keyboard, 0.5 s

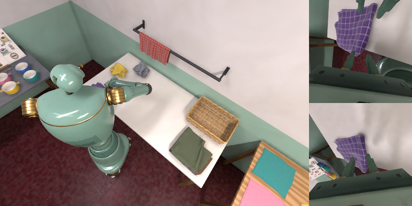R -384 1214 851, -51 84 21, 65 53 -54, 34. L -458 1215 762, -29 84 46, 65 52 -55, 33. Base. Camera 1288, 5 86 51, 100 -6 0

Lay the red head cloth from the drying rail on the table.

R> d4 r10 s2 k1 l1 L> d4 r11 s3 k1 l1
